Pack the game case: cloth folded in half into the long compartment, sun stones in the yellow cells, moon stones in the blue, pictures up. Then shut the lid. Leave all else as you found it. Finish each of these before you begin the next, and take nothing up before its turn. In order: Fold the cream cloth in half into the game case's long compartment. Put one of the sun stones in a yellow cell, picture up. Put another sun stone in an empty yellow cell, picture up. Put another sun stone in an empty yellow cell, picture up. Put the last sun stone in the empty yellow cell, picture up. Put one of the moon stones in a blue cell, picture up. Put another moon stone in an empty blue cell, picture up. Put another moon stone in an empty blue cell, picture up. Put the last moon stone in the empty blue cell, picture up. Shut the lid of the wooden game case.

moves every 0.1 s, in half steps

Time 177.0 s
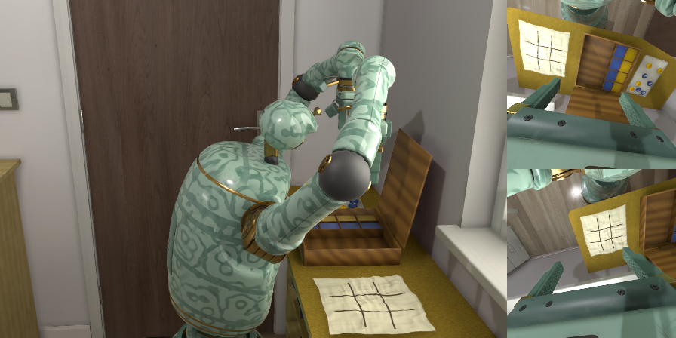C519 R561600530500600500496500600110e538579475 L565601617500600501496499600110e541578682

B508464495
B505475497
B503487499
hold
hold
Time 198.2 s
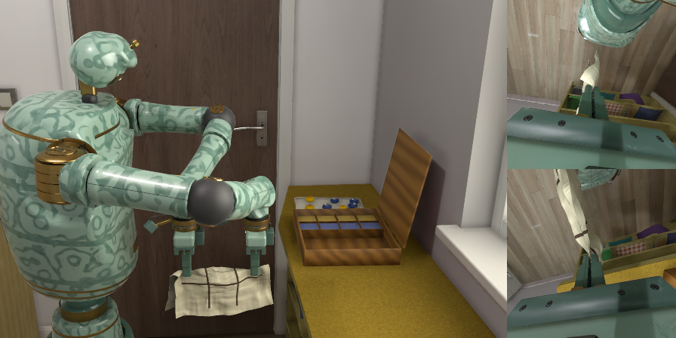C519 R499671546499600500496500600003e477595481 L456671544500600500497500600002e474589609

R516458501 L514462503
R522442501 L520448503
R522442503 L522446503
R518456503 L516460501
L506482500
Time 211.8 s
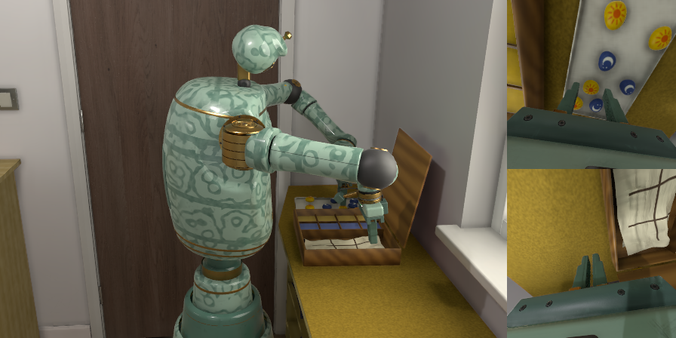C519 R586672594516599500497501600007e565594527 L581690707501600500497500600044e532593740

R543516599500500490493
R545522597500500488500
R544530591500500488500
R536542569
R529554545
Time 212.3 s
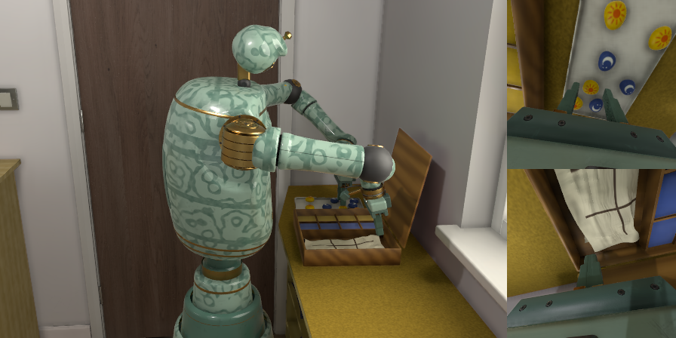C519 R597680618523597499497502600000e569601553 L581690707501600500497500600044e532593740

R523560525502500498500
R518556512
R510536504
hold
hold
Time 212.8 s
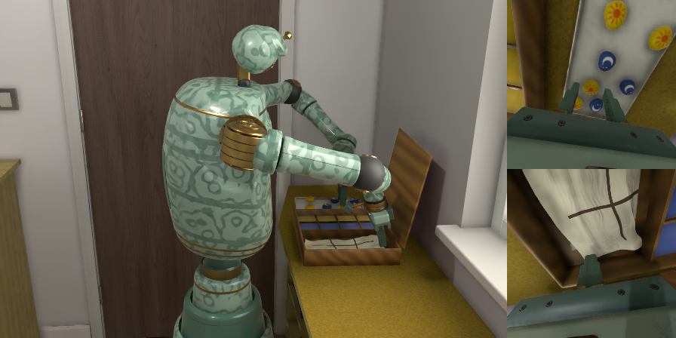C519 R601691622524597500497501600000e567609559 L581690707501600500497500600044e532593740

hold
R502500498
R504504498
R504508496
R506510496
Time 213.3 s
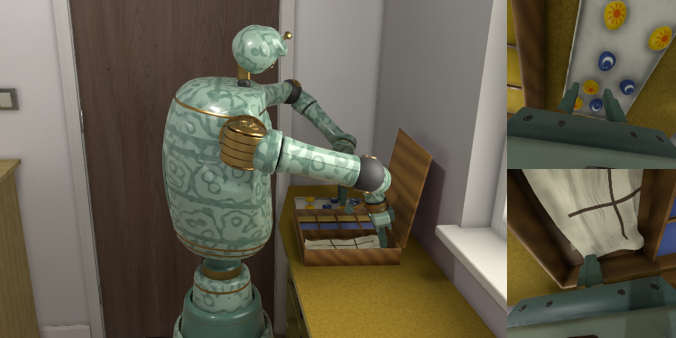C519 R602692621524597500497501600000e567610559 L581690707501600500497500600044e531593740

R506508496
R506508498
R504508496
R504508496
R504510498
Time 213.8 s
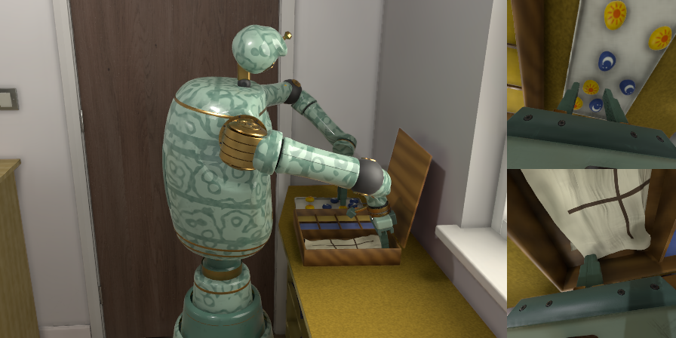C519 R603694620524597500497501600000e567611559 L581690707501600500497500600044e531593740

R502510500
R498510500
R498510500
R500510500
R500498500
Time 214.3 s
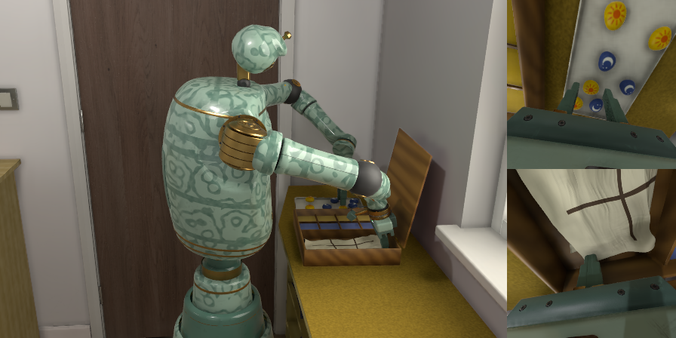C519 R604696620524597500497501600000e566613560 L581690707501600500497500600044e532593740

hold
R500500500
hold
hold
hold
R498500498
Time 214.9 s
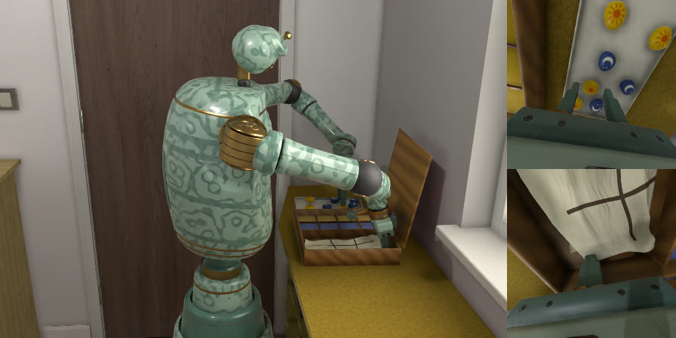C519 R604696620524597500497501600000e566612560 L581690707501600500497500600044e531593740

R494500492
R490502486
R488502484
R488502484
R486504484
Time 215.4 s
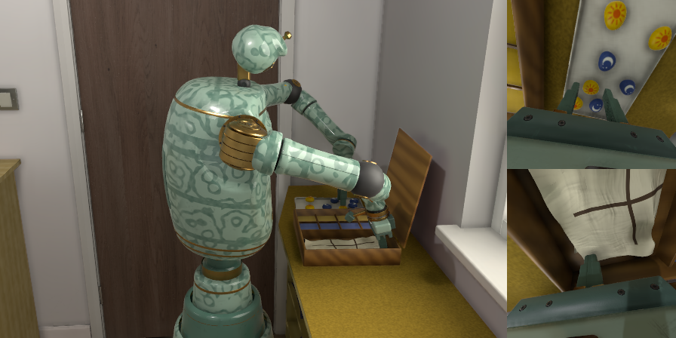C519 R601696618524597500497500600000e567612556 L581690707501600500497500600044e531593740

R488504486
R492504490
hold
hold
R498482498
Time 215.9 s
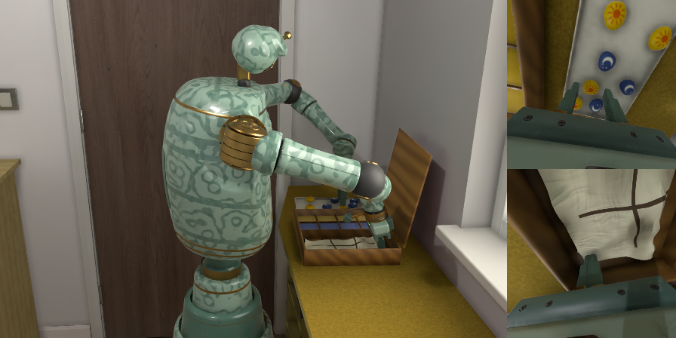C519 R600696616524597500497500600000e567611554 L581690707501600500497500600044e531593740

R498460498
R490440500500500508500
R476434499500502516500
R472436499499502520500
R472446499499500520500
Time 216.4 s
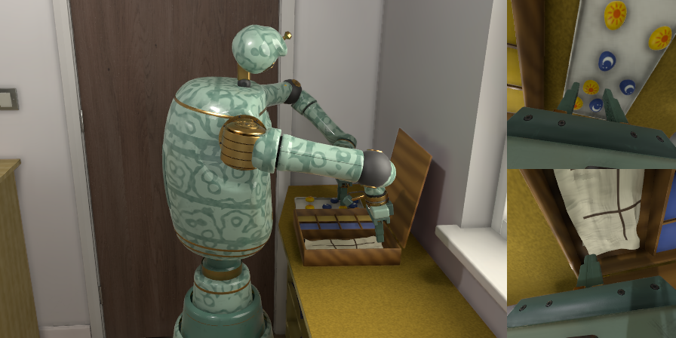C519 R596682615516599500498500600000e569602551 L581690707501600500497500600044e532593740

R482466500
R492486500500500506500
R498498500500500502500
hold
R502504500
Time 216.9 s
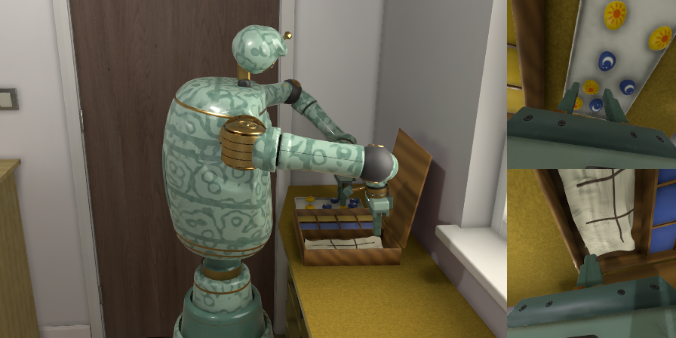C519 R594678615510600500498500600000e569599550 L581690707500600500497500600044e531593740

R514518502500500492500
R528534505500500484500
R536544505500500482500
R534546503500498482500
R524538503502498486500
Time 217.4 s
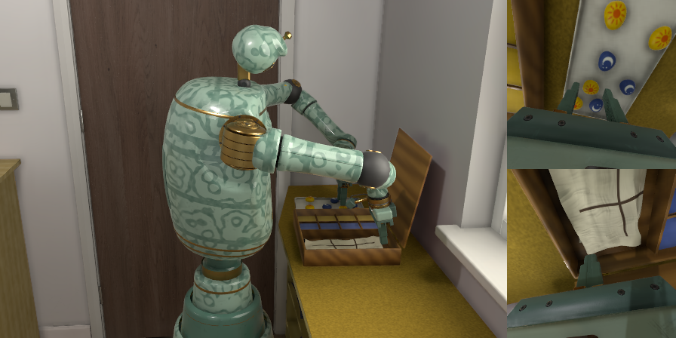C519 R601687616521598500497501600000e569605554 L581690707501600500497500600044e531593740

R514530500
R508524500
R506524500
R506524500
R504524500
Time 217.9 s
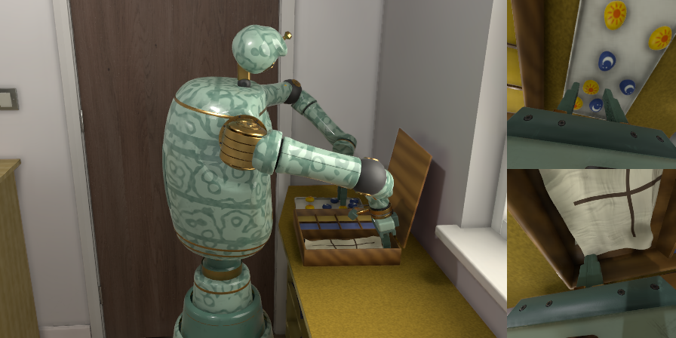C519 R604694617524597501497500600000e567610556 L581690707501600500497500600044e531593740

R502514500
hold
hold
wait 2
R498502502
R500502512
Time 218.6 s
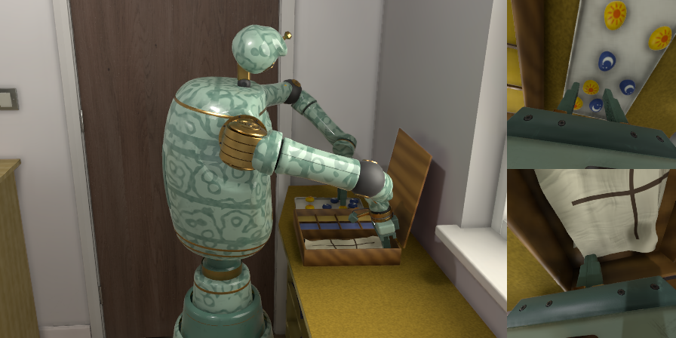C519 R604696617524597501497500600000e567611556 L581690707501600500497500600044e531593740

R499502522
R499502528
R497502528
R497502520
hold
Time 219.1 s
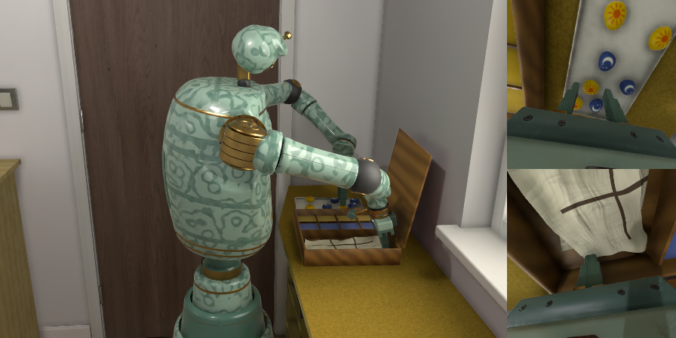C519 R604696623524597501497500600000e566612562 L581690707501600500497500600044e532593740

hold
hold
R496482500
R490464496498500500500
R481466477496502500500
R469482459492502500500
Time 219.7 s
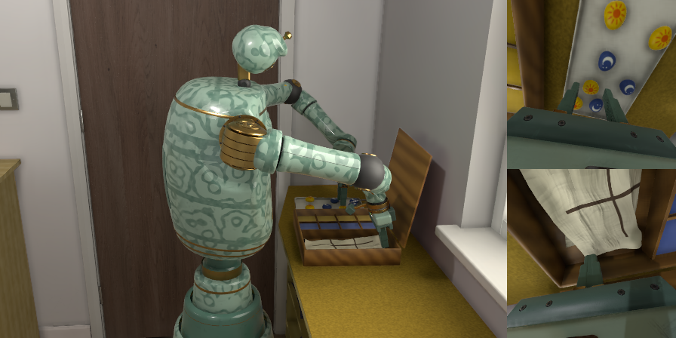C519 R602691621524597500497501600000e568608559 L581690707501600500497500600044e531593740

R467494453490500500500
R471498457492500500500
R481498473494500500500
hold
hold
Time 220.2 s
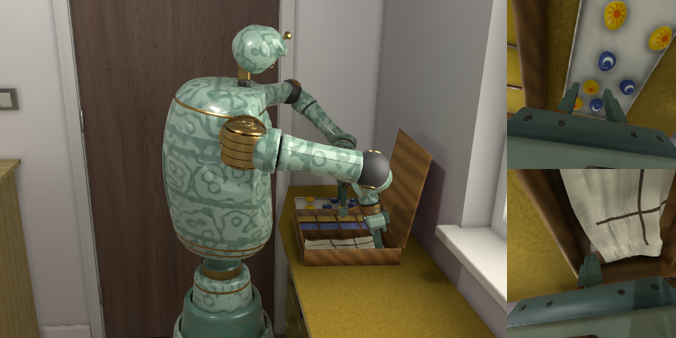C519 R596690612525597494497507600000e569604554 L581690707501600500497500600044e531593740

hold
hold
R502510498
R504522496500500502500
R504528496
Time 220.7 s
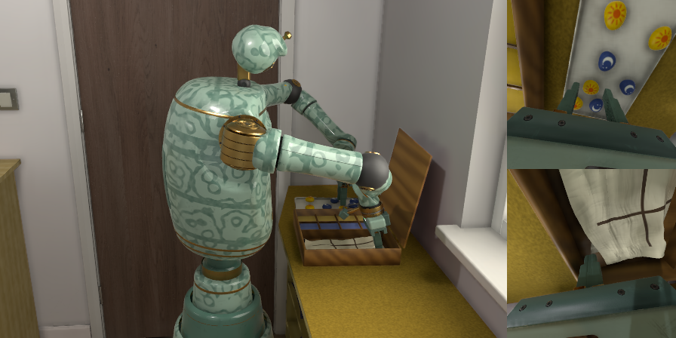C519 R596693612524597493497507600000e568606554 L581690707501600500497500600044e531593740

R504524498
R502514498
hold
hold
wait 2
R500500500
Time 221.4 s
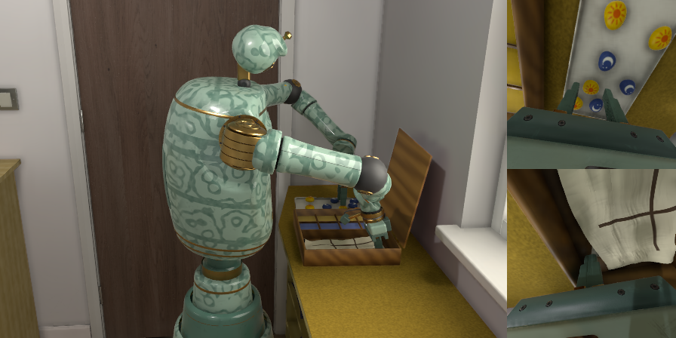C519 R597696612524597494497507600000e568608555 L581690707501600500497500600044e531593740

R504502502
R512504506
R520504509
R522502509
R522500507
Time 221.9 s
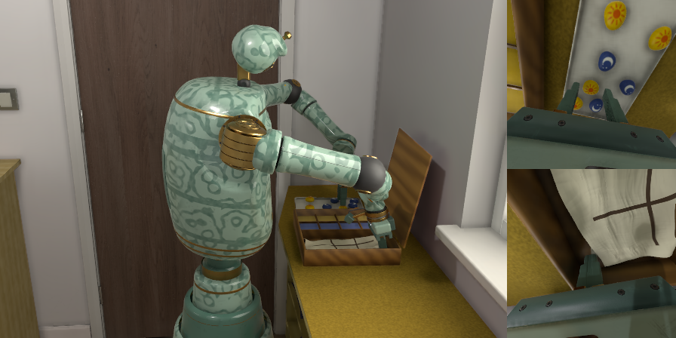C519 R601696613524597494497507600000e568609557 L581690707501600500497500600044e532593740

R522500507
R516500506
hold
hold
hold
R496476500
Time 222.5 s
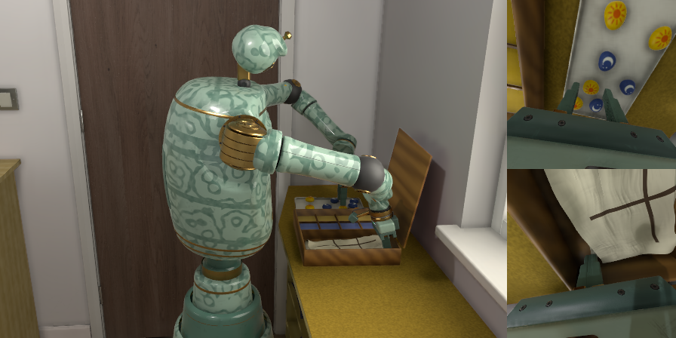C519 R604696615524597494497507600000e567609559 L581690707501600500497500600044e532593740

R492452500
R490438496
R488438494
R490440486
R491446478
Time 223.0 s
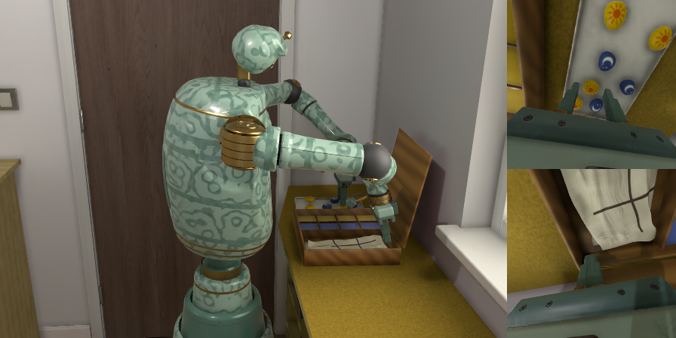C519 R601682613524597494497507600000e570598554 L581690707501600500497500600044e531593740

R494466484
hold
hold
hold
hold
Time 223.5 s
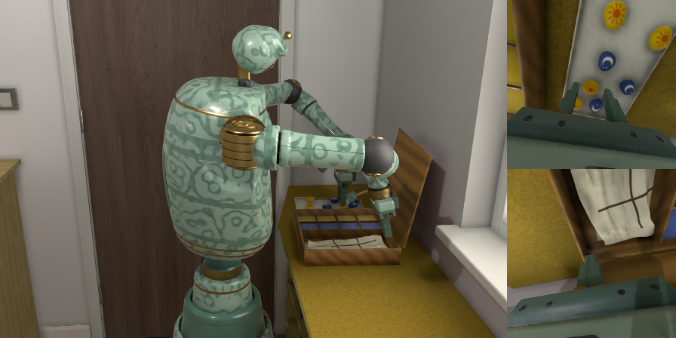C519 R601677611524597494497507600000e570595551 L581690707500600500497500600044e531593740

hold
R498500500
hold
R498500498
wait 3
R468502501498500504500
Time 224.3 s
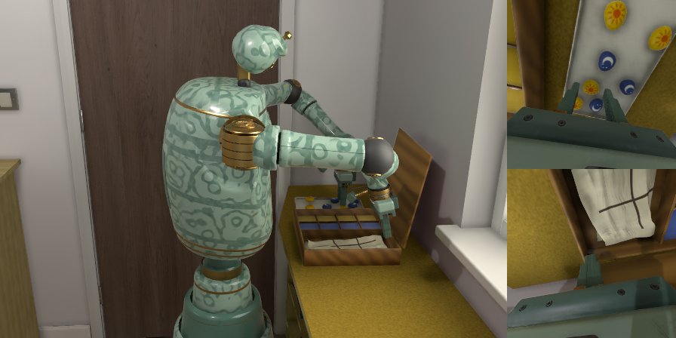C519 R600678611524597493498507600000e570595551 L581690707500600500497500600044e531593740

R434504500496502510500
R412504502494502512500
R402504501492502514500
R398506501492502514500e500508512
R398506501492502516500e500514514
